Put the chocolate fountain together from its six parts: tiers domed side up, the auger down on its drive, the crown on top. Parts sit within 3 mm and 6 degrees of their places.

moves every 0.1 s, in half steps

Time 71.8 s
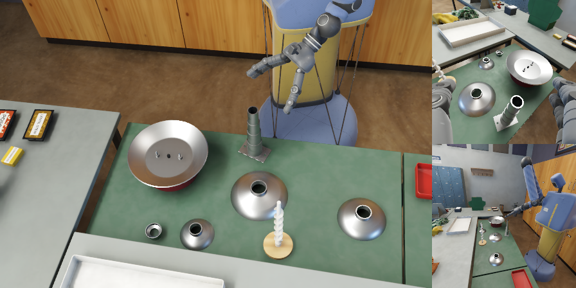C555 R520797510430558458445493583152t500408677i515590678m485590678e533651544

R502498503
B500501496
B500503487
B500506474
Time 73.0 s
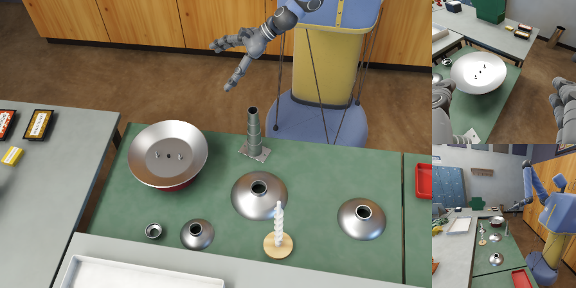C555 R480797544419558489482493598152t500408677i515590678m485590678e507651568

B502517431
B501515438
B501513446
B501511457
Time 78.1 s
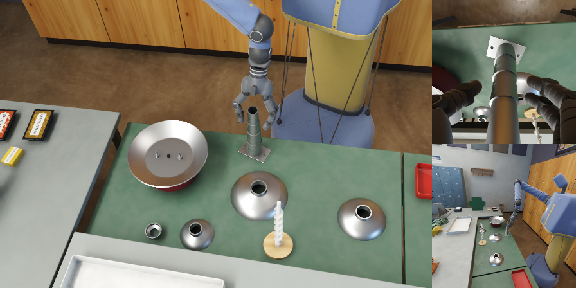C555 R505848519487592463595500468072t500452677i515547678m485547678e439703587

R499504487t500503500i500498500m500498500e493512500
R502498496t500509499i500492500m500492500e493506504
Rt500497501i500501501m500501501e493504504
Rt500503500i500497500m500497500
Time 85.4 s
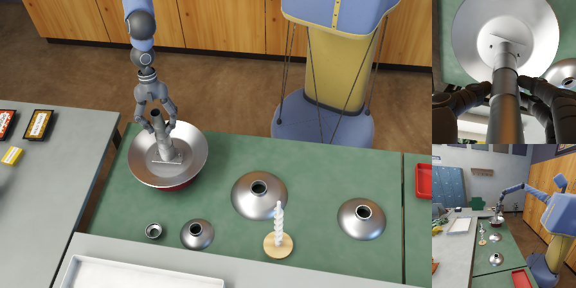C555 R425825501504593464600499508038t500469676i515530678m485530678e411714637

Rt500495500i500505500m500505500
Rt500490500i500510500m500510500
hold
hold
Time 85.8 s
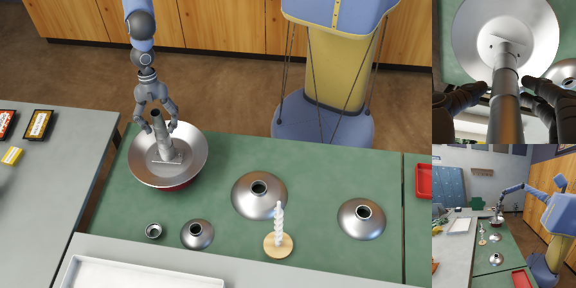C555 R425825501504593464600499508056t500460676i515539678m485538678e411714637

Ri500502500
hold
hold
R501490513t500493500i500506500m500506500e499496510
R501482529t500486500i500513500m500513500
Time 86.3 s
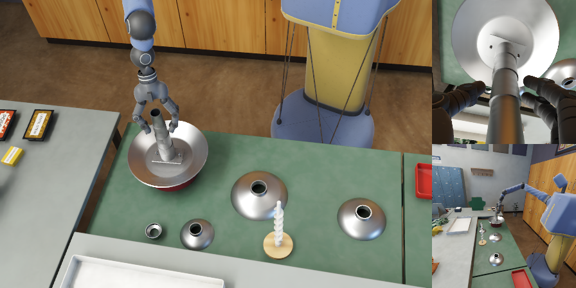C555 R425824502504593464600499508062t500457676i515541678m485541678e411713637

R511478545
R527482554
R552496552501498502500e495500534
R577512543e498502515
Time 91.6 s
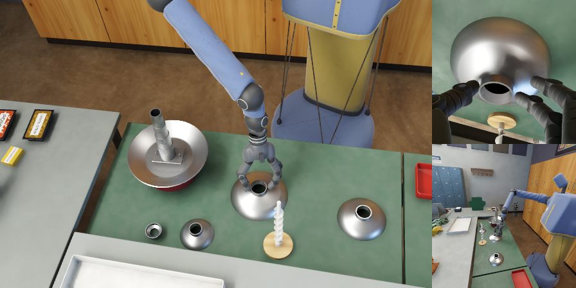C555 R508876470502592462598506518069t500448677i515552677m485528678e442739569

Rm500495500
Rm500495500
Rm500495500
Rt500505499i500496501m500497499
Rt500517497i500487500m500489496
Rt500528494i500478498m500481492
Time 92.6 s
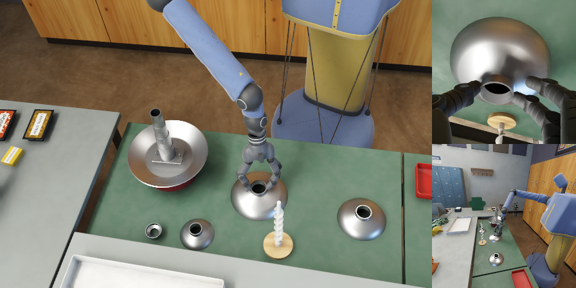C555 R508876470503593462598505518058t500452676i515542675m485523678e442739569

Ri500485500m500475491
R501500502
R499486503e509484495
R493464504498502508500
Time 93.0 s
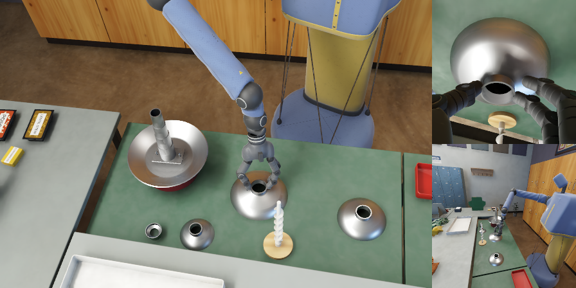C555 R508875471502593462598505518052t500456676i515535676m485526679e442738569

R483436506499504505500i500491499m500470487
R470412509499504503500t500525494i500500501m500465485
R459400513499506503500i500502501m500464484e478438541
R455396515500506500500e478434546
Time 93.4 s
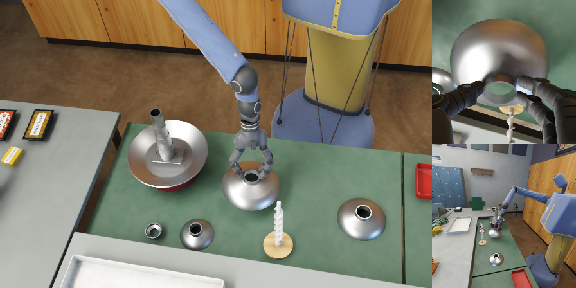C555 R500857473499592462599507515050t500458676i515531676m485528680e439727576

R453396514500508500500e477436551
R453398514502508499500e479446550
R451398515502508499500e480448552
R451396515502508499500e481448554
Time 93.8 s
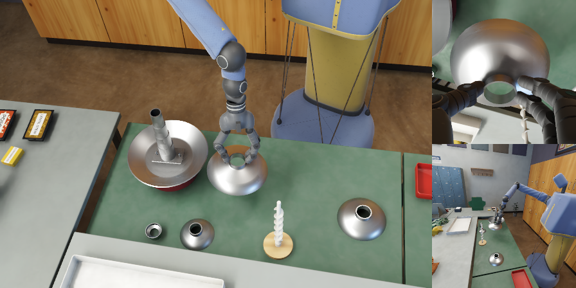C555 R489836476498593462599506509050t500458676i515531676m485528680e434714587

R450396518502510499500e484450554
R453398519502510499500e487452552
R451400520500510500500e488454554
R452400522500510500500e490456553
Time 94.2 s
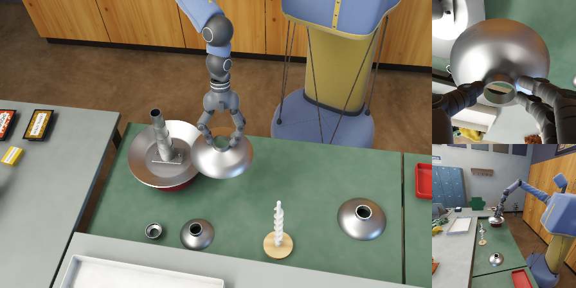C555 R478815480496593463600505502050t500458676i515532676m485528680e431702600

R452400522502510499500e490460553
R451398523502510499500e492462554
R447402525502510499500m500463483e492464554
R439408530502510499500e490470557
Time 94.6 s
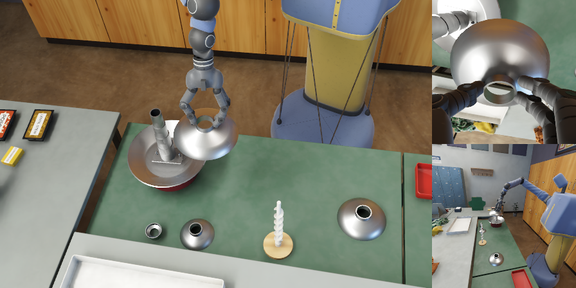C555 R467794486495593464600503495050t500457676i515532676m485528680e429693612

R431416532502508499500e488474558
R423432535500508500500
R413448538500508500500
R408474541502508499500e474508558
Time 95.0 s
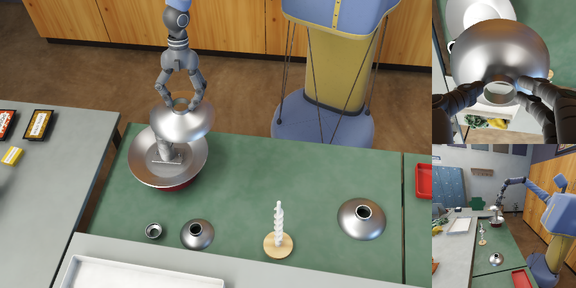C555 R449782493494593464599502489050t500457676i515532676m485528680e425690626

R405496543501508502500e474516553
R413520541501508502500e471528548
R426540535500506500500e471538536
R445548526500504500500e475536524
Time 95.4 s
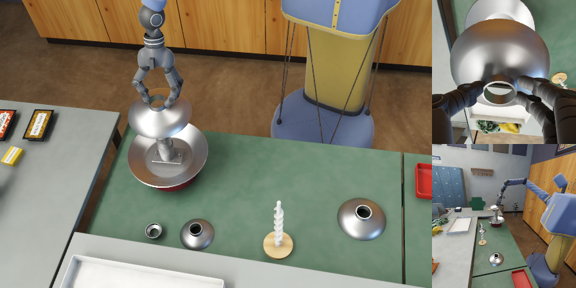C555 R431788501493593465599501484050t500457676i515532676m485528680e419694636

R470546516
R491534508
R501516502
R503504501
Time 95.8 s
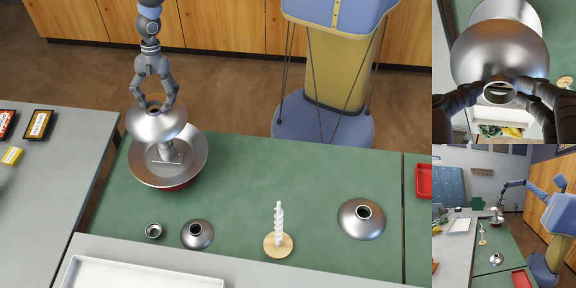C555 R428795502493593465599502484050t500457676i515532676m485528680e416699638

hold
hold
hold
R502508503m500462482
R501522506498502501500
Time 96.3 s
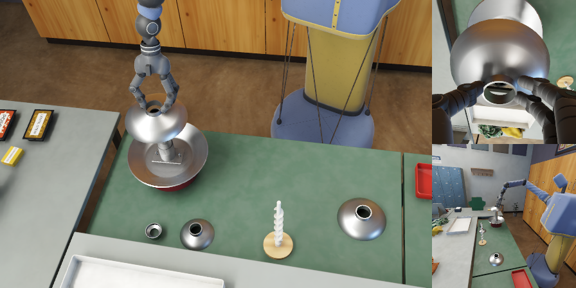C555 R428796503493593465599502484050t500457676i515532676m485528680e416699638

R501540506497502499500
R500552504495500499500e482538509
R503564505493500497500e480542510
R503566505493500497500e479546512
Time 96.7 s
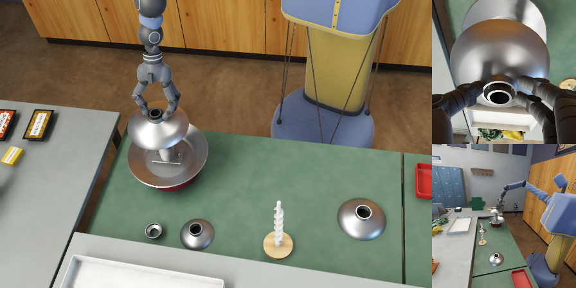C555 R427807503493593463599500483050t500457676i515532676m485528680e413706640

R503568505493500497500e480548510
R505566504493500497500e482548509
R505554504495500499500e485540507
R503540505495500499500e488532507
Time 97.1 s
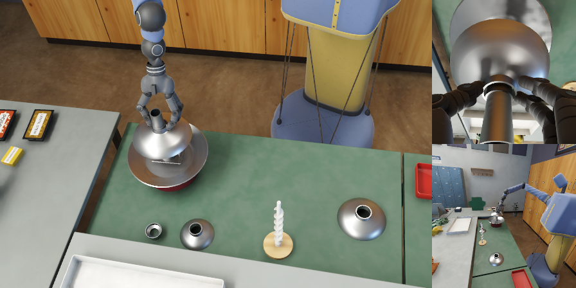C555 R428822504495591459599497483050t500457676i515532676m485528680e410714641

R504520502e491522505
R503508501
hold
hold
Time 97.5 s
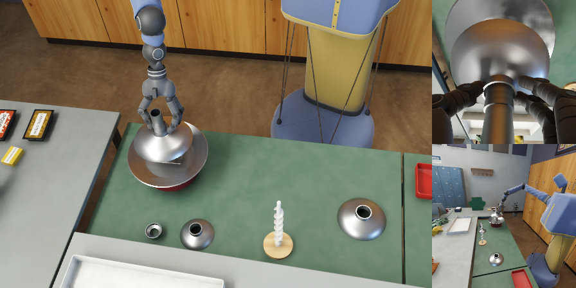C555 R428826504496591458599497483050t500457676i515532676m485528680e409716642

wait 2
R504496502
R504500502t500524495i500502501
R504502502501498502500
R504502502m500462481
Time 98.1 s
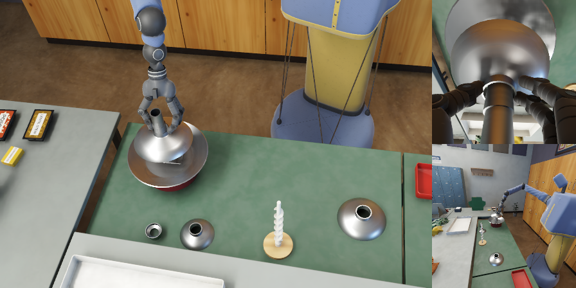C555 R428826504496591458599497484051t500457676i515532677m485527679e409717642

R503502501
R503500498
R502498496
R503500498501500502500
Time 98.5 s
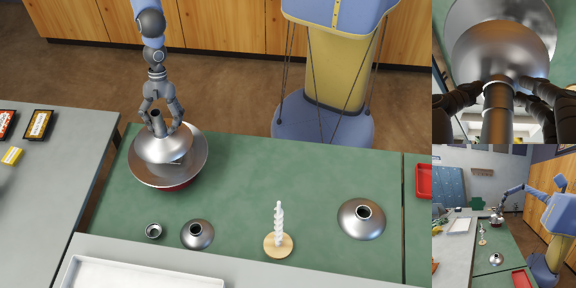C555 R428827504496591458599497484051t500456676i515532677m485526679e409717641

R502502499504500500500
R502504499509500499500
R502504499511500498500
R503506498511500498500
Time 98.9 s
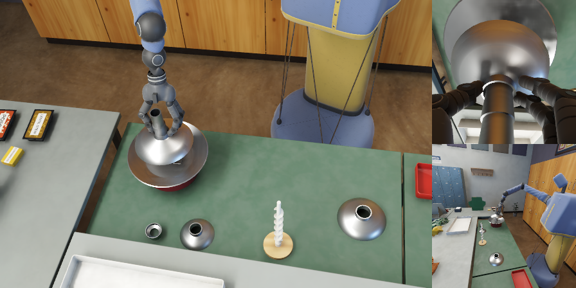C555 R427829503497593464599497484051t500456676i515532677m485526679e410716636

R503506498509502499500
R504506500
R503506501503500501500
R501506502
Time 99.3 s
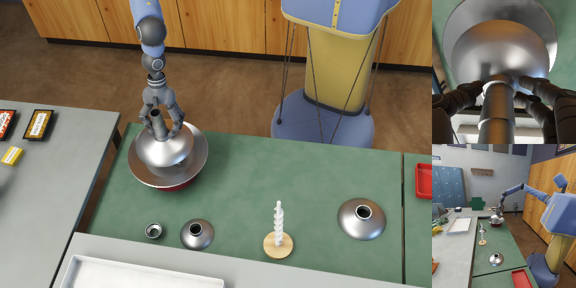C555 R428832503497595468599498483051t500456676i515532677m485526679e411716633

R503508501
R503508501
R503508501
R503508501e499506498
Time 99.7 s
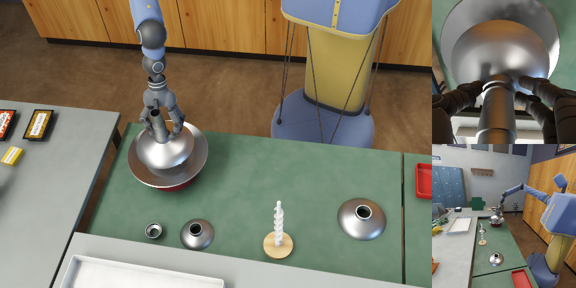C555 R428834503497595468599498483051t500456676i515532677m485526679e411718632

R504508502e501502497
R503506501e500506496
R503506501
R503506501
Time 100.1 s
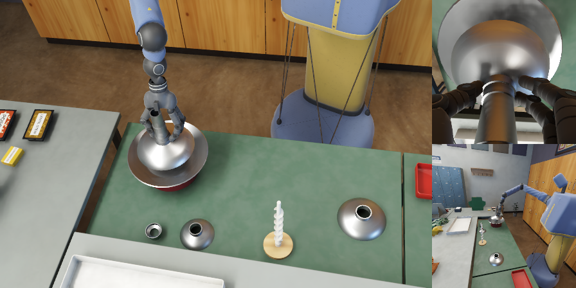C555 R428837503497595468599498483051t500456676i515532677m485526679e411718631

R503506501
R503506501
R504508502
R504508502
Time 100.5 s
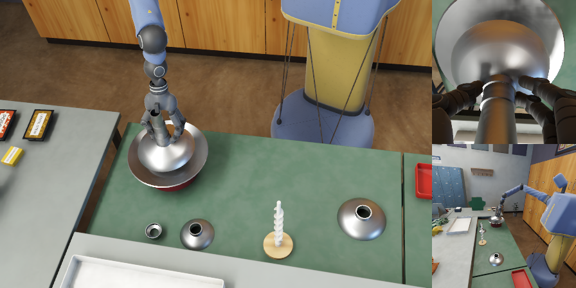C555 R428839503497595468599498483051t500456676i515532677m485526679e410719631

R503508501
R503506501
R503506501
R503506501
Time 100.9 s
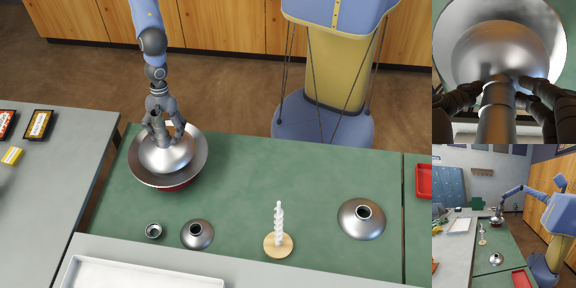C555 R428842503497595468599498483051t500456676i515532677m485526679e410721630

hold
hold
Rt500521496m500469486
Rt500508499i500501500m500487496
Rt500499500m500501500
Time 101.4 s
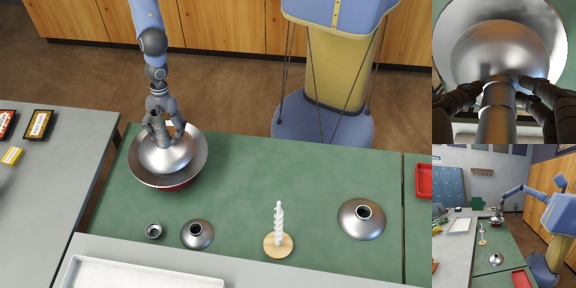C555 R428842503497595468599498483051t500456676i515533677m485527679e410721630

Rt500498500i500502500m500501500
Rt500497500i500503500m500502500
Rt500496500i500505500m500503500
Rt500489500i500513501m500518499
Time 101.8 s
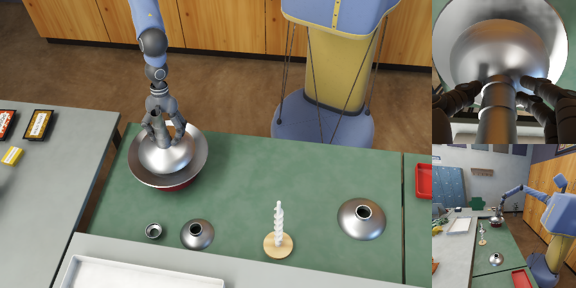C555 R428842503497595468599498483058t500452676i515536677m485530679e410721630

Ri500514501m500522499
Rt500495500i500511501m500517499
Rt500502500
Rt500504500i500503500
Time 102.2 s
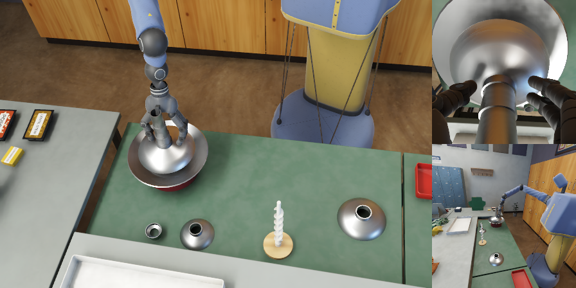C555 R428842503497595468599498483083t500444676i515549678m485551678e410721630

hold
Rm500499500
Rm500499500
hold
R504496502
R503490510
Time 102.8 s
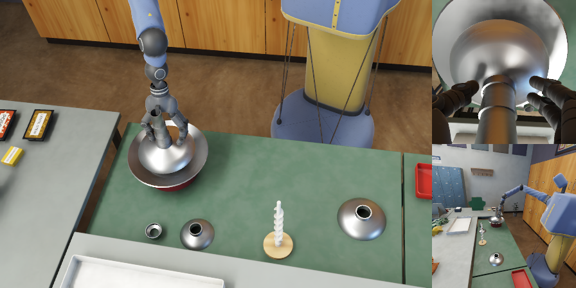C555 R428842504497595468599498483081t500447676i515551678m485551678e410721630

R505482520
R515472533
R528468539e496486533
R553470534500498500500e500486519
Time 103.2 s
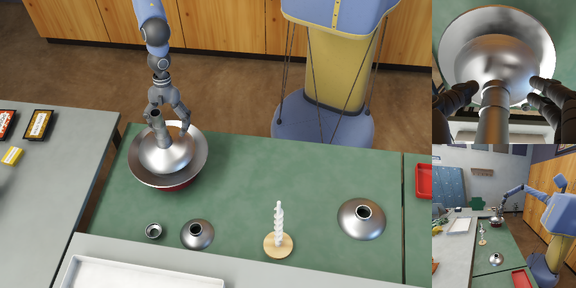C555 R431837510497594467599498483081t500447676i515551678m485550678e409719636

R581478522500494500500e505486497
R597490507501492502500e509490476
R604498498501492502500t500504500i500497500m500497500e513492460
R606504490500490500500t500505500i500495500m500495500e515494451
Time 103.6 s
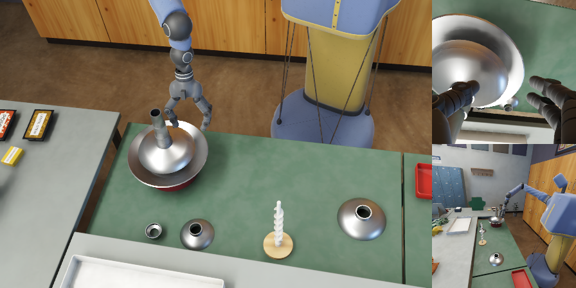C555 R452835511497594467599499489077t500449676i515549678m485549678e411715632

R607504485500490500500t500505500i500495500m500495500e520496439
R609506479500490500500i500498500m500498500e525498429
R609506472501488502500t500510499i500493499m500493499e527496425
R606508467501488502500t500502500i500498500m500498500e532500420
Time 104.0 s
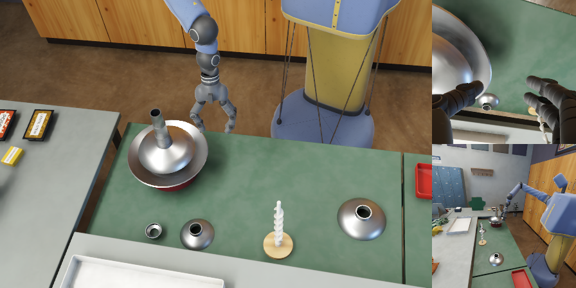C555 R474837506499594467600500497064t500457676i515543677m485543678e417713618

R604506463500488500500t500499500e536502420
R601504458500488500500e539502421
R600504456498486501500m500501500e541502421
R599506455498486501500e547506418
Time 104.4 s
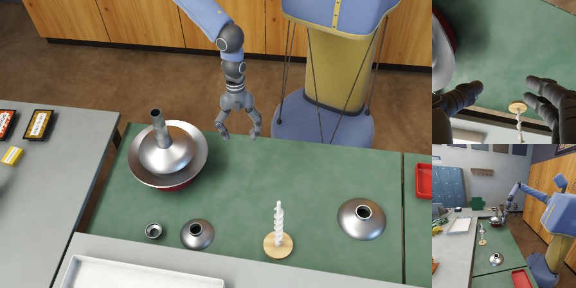C555 R495839497501594467600501506067t500454676i515544678m485544678e427712599

R598506453498486501500e550504421
R596506450498486501500
R595504448498486501500
R596506447498486501500e560514422
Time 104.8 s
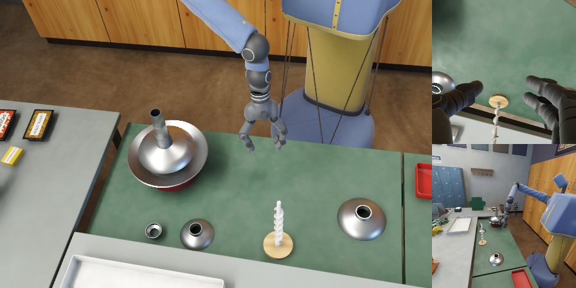C555 R515841486503594467599502516067t500454676i515544678m485544678e439713582

R595508448499486503500e564510424
R594508446499486503500e564512429
R595508445498486501500e567516432
R593510449498488501500e565518438
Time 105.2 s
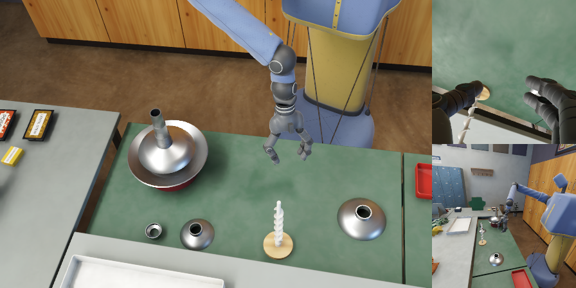C555 R535843475505594468596504526067t500454676i515544678m485544678e454714566

R593514449498488501500e568520438
R595516448498488501500e571524439
R595518448498486501500e572530441
R594522451498488501500e574530444
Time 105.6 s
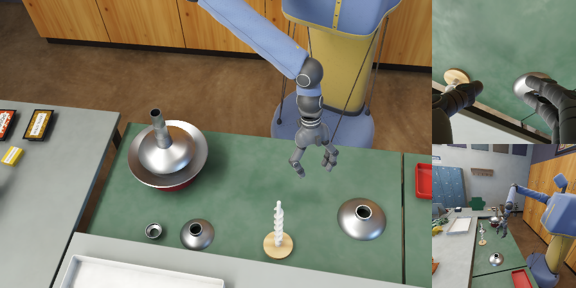C555 R555847463507595468593505535067t500454676i515544678m485544678e470718553

R592524452497488502500e576532448
R592528452497488502500e581534449
R591534453498490501500e579540453
R588538452497490499500e578544455
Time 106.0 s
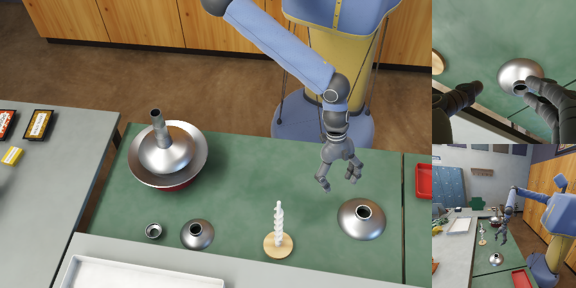C555 R574854453509594468590506542067t500454676i515544678m485544678e488725542

R587542455497490499500e580544459
R582546458498492501500e578552463
R572546464497494502500e572550468
R553544475498496501500
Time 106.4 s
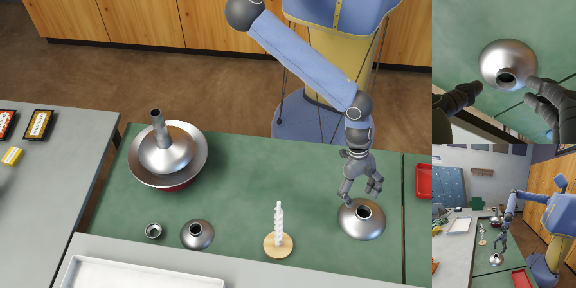C555 R590864444510594468588507548067t500454676i515544678m485544678e505734534

R531534486497496499500
R513522495
R502510499
R500502500
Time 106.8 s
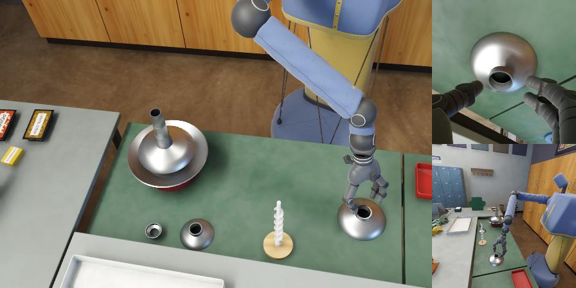C555 R593869442511594467587507549067t500454676i515544678m485544678e509739532

R501500502
hold
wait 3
R498496501
R497496502
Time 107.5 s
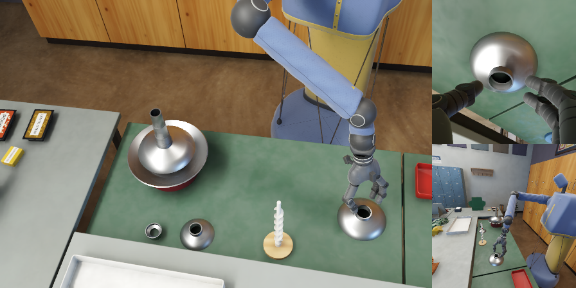C555 R593869442511594467587507549067t500454676i515544678m485544678e509739532

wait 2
R501498502
hold
R500502500
R499512498
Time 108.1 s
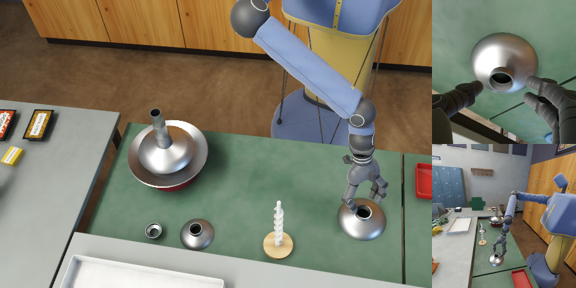C555 R592869442511594467587507549067t500454676i515544678m485544678e508739532

R501522497501502502500
R502532496e501552495
R502534496e493558497
R499530498e495544499
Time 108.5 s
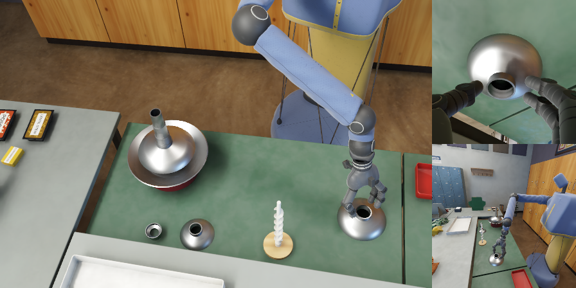C555 R592876441510594468587507548067t500454676i515544678m485544678e509747531

R500516500
hold
Rt500505500i500496501m500495500
hold
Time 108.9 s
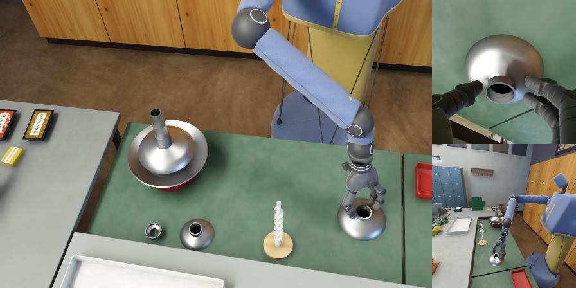C555 R592878441511594468588506548066t500455676i515543677m485543678e508750531

Ri500496501m500495500
R498504501t500500501i500496501m500495500
Rm500495500
Rm500495500
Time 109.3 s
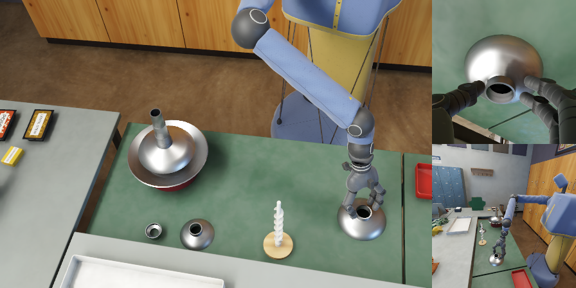C555 R593878441511594468588506548060t500457677i515542678m485536678e508750531

Ri500495501m500495500
Rm500495500
Rt500500499i500495500m500495500
Ri500501500m500495500
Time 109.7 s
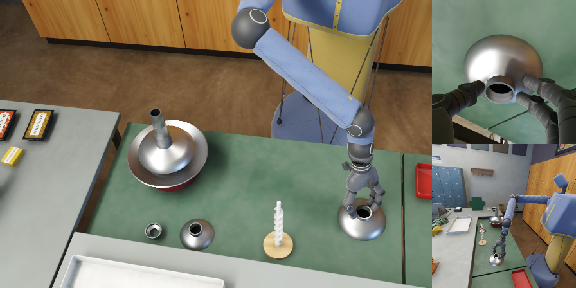C555 R593878441511594469588506548057t500457677i515542678m485530678e508750531

Ri500501500m500495500
Rm500495500
Rt500504500i500497500m500497499
Rt500516497i500488499m500489496
Rt500526493i500480496m500481493
Rt500529491i500476495m500478492
